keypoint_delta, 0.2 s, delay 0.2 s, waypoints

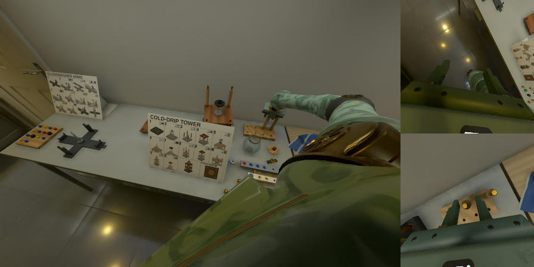R 430 558 627, 21 88 42, 90 0 -44, 37. L -497 190 -68, -22 93 30, 81 0 58, 78. Base. Head -36 49. Camera 691, 0 75 66, 100 0 0

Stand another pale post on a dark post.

R499500500535500483469500516 L501500500498501500499500499 B500500500 E502500
